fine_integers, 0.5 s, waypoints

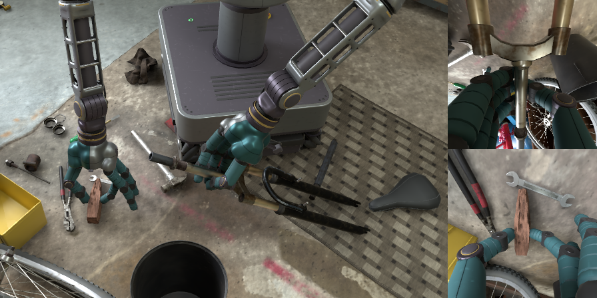R 408 -562 48, 23 -10 -97, 12 99 -7, 30, tips 0 -31 231, 37 129 231, 0 27 234, -37 127 231. L 570 -212 286, 9 -50 -86, 99 -1 11, 0, tips 0 11 231, 37 -5 233, 0 -11 235, -37 -4 234. Camera 1372 -420 1402, -62 18 -76, 20 98 7
40763,-56156,4758,1636,28940,-1283,2962,0,-3091,23142,3685,12906,23066,0,2702,23440,-3685,12668,23118,57003,-21231,28607,19237,18539,-4040,0,0,1143,23088,3685,-459,23344,0,-1127,23492,-3685,-414,23364

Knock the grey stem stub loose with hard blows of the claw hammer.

43833,-52031,7640,784,28849,-1238,1512,0,-1235,22528,3685,12388,23245,0,-121,22290,-3685,12442,23201,57017,-21126,29023,19213,18544,-4063,0,0,-537,22289,3685,114,23074,0,72,22996,-3685,582,22869
